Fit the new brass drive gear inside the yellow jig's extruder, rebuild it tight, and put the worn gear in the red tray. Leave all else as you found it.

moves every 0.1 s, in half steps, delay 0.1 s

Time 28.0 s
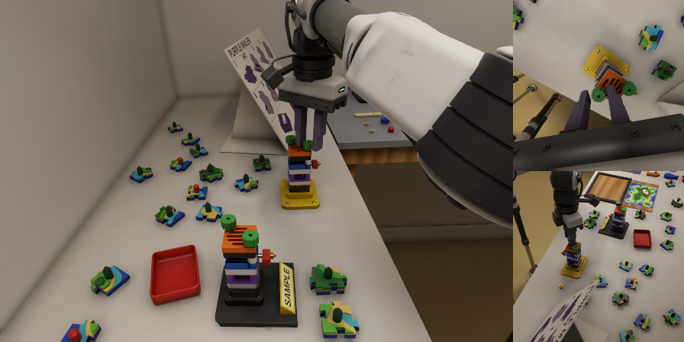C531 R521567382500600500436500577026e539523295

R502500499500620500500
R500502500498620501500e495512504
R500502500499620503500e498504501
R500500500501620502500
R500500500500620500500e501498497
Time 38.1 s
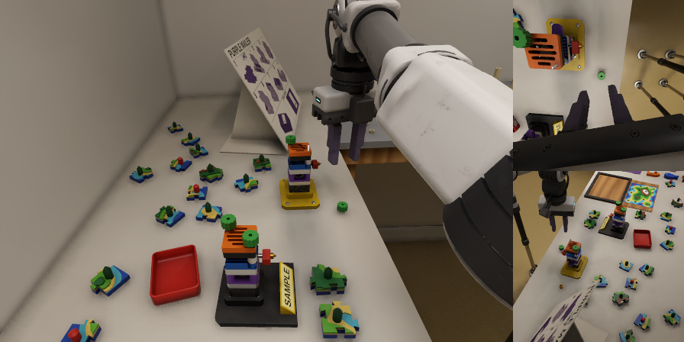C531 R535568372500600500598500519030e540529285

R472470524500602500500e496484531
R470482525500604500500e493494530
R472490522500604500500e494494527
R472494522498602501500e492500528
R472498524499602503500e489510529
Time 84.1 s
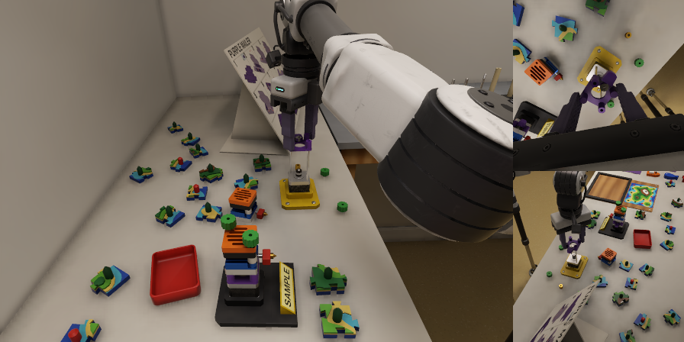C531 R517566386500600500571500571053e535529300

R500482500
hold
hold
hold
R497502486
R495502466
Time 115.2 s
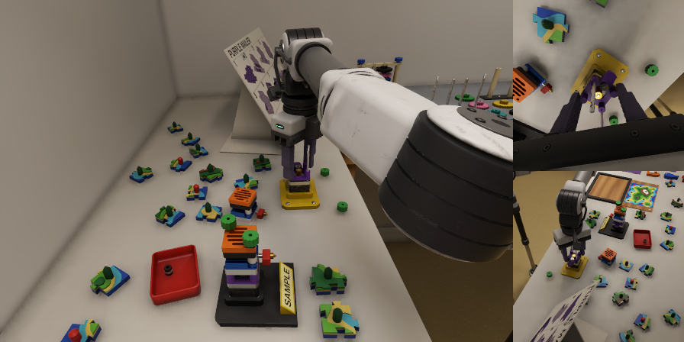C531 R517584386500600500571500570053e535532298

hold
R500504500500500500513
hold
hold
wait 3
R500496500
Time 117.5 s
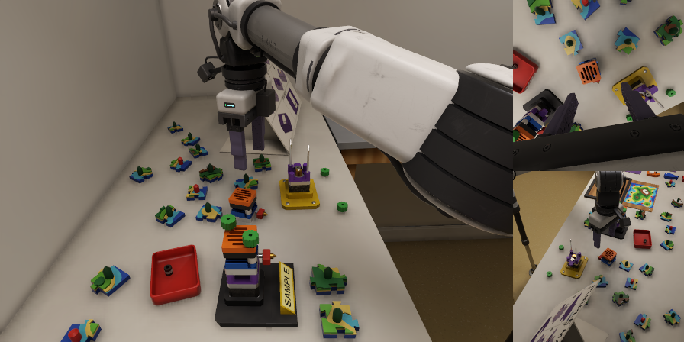C531 R493570373501600500539500592066e537526296

R490554495
R500528500
hold
R500500500
hold
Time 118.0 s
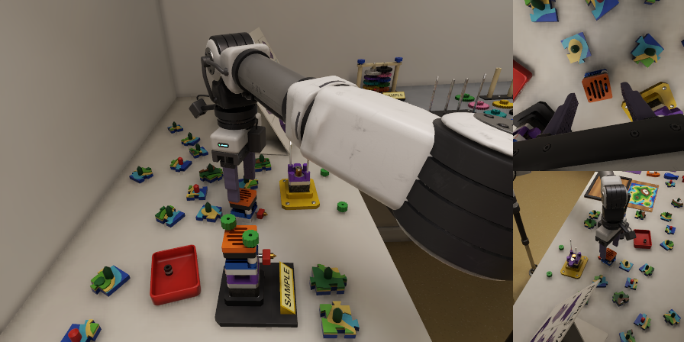C531 R489582371500600500535500594066e536532294

R499502498500500500488
R499510498e497510499
R499522498500498500500e495520497
R500534500e495520497
R500542500
R500544500
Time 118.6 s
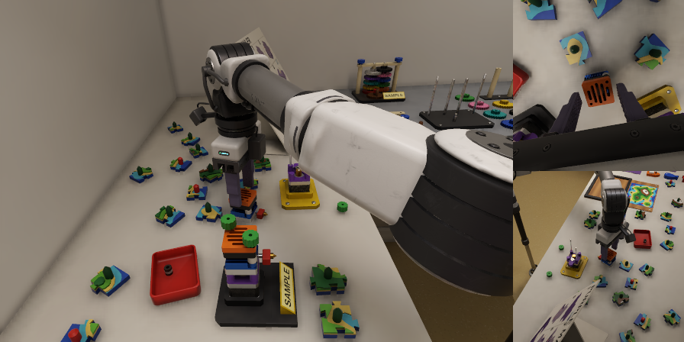C531 R489587371500600500534500594054e535535293

R500542500
R500532500
R500520500
R500510500
hold
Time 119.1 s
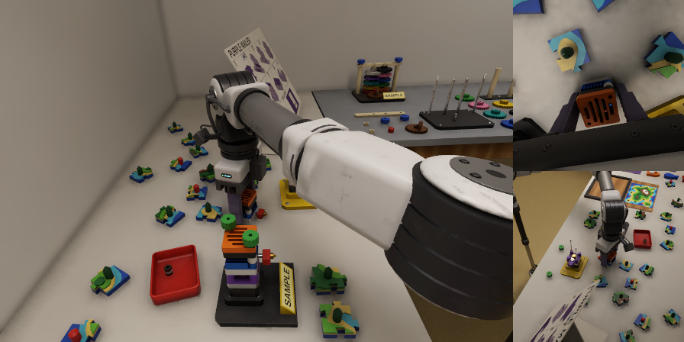C531 R489596371500600500534500594054e534539293

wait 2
R500498500500500500460
R500500500500500500460
R500500500500500500460
R500500500500500500460
R500500500500500500490
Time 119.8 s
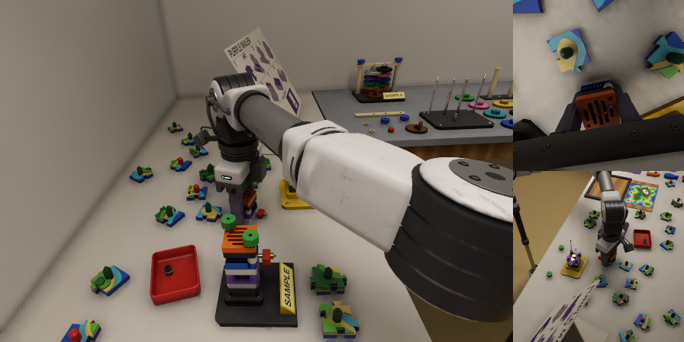C531 R489597371500600500534500594042e534539293

R500500500500500500490
R500496500500500500490
R500486500
R500470500
R501454502
R501438502
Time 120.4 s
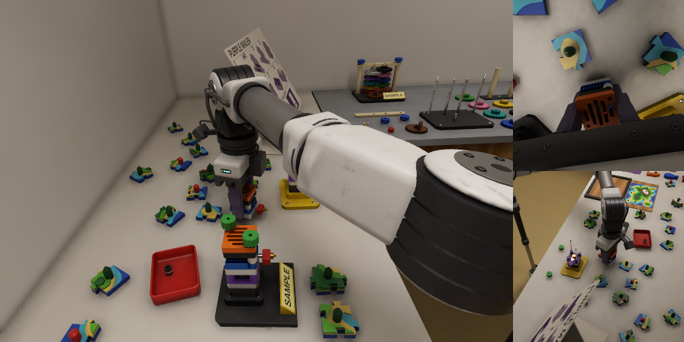C531 R489592371500600500534500594041e535538293

R502426499
R504422501
R508420504500498500500
R518422511500494500500
R531428517500490500500
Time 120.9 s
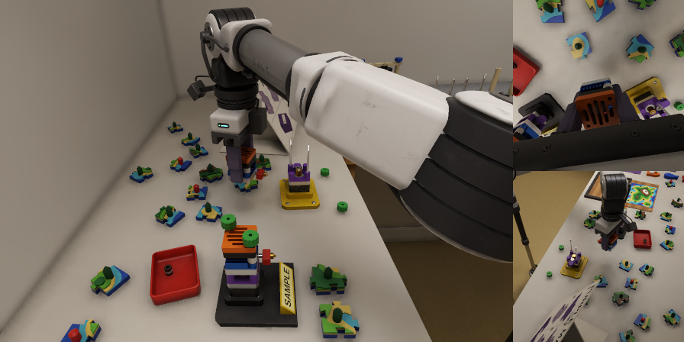C531 R490572371500600500533500595041e537528295

R544440523500484500500
R556458530499480498500
R566476535499478498500
R570490538500476500500
R567500537500476500500
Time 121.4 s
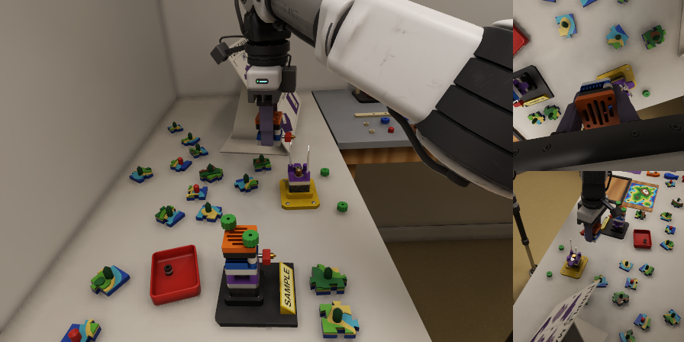C531 R505560379500600500516500599041e539519298

R562506534499478498500
R547512527502484499500
R528518516502490499500
R513518506
R505510503
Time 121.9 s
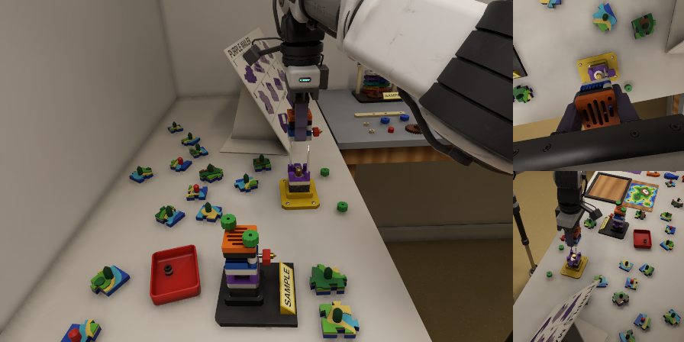C531 R517563386500600500500500600041e540516300

hold
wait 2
R500502500
R500506500
R500508500
R500510500
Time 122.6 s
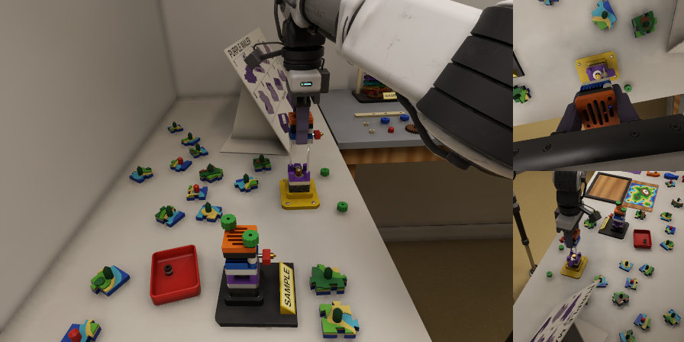C531 R517565386500600500501500600041e540517300

R500510500
R500512500
R500512500
R500510500
R500510500500498500500
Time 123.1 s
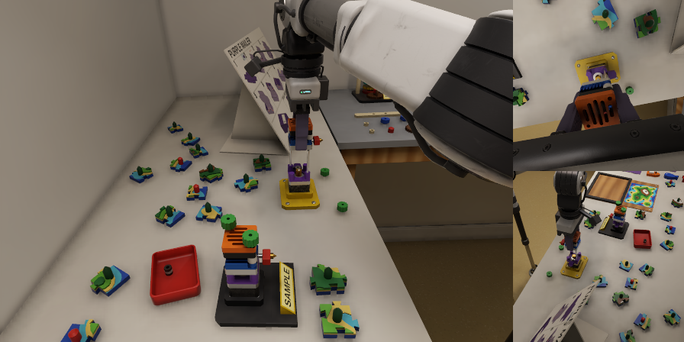C531 R517568386500600500501500600041e539518299

R500512500
R500500500500500500500
hold
hold
hold
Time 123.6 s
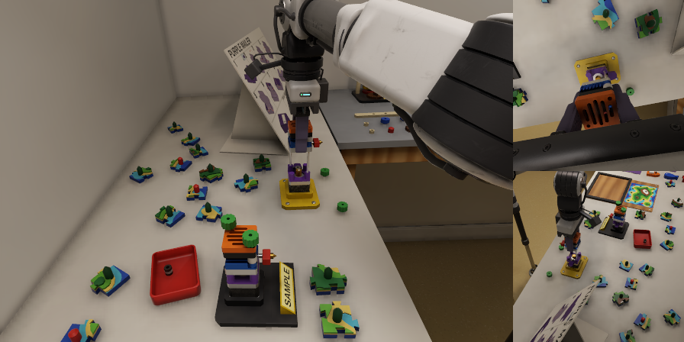C531 R517569386500600500500500600041e539519299

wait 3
R503500501
R503502501e492516503
Re489524504
R501502504
R499502503e494514502
hold
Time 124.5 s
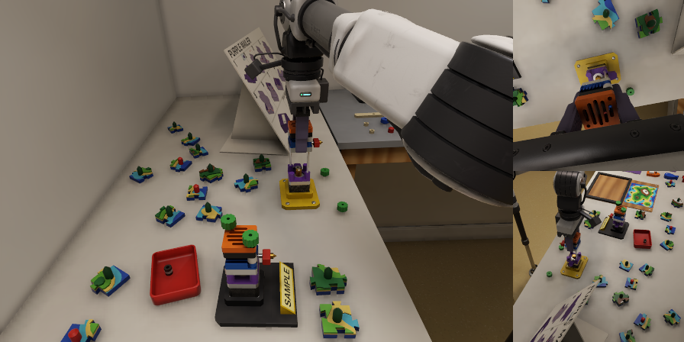C531 R517569386500600500500500600041e538521299

R498504501
R499504498
R501504497
R504504499
hold
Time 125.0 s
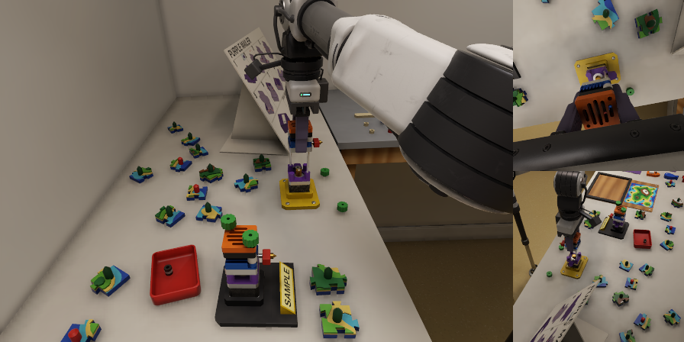C531 R517569386500600500500500600041e538523299

R501506502
R501510502
R501514502
R500518500
R500500500
hold
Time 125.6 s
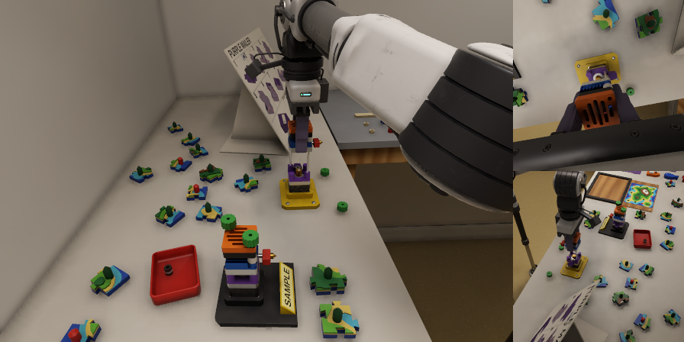C531 R517569386500600500500500600041e538523299

hold
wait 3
R501500502500500500508
hold
R496502501
R494502500
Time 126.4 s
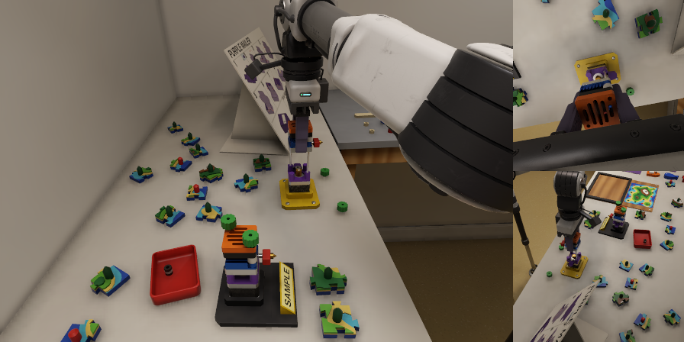C531 R517569386500600500500500600041e538522299

R494502500
hold
R498502501
R503504501
R506504500
R511504501
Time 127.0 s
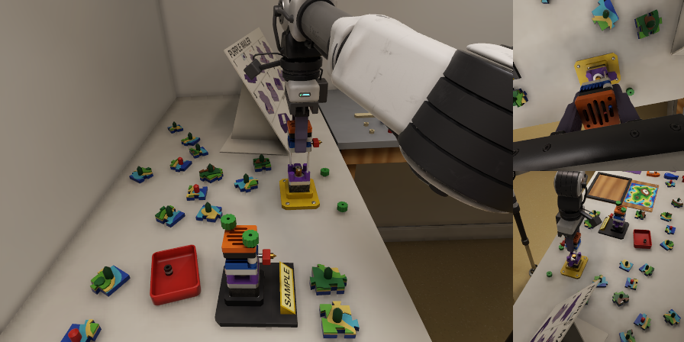C531 R517569386500600500500500600042e538522299

R511504501
hold
R503504501
R498504501
R494504500
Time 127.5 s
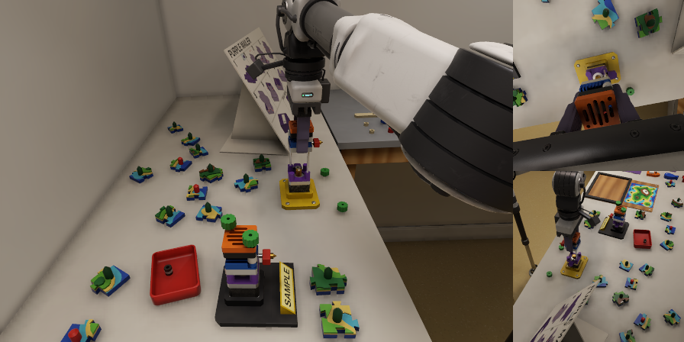C531 R518569386499600500500500600042e538522299

R492504501
hold
hold
R496500501
R501500502
R503500501
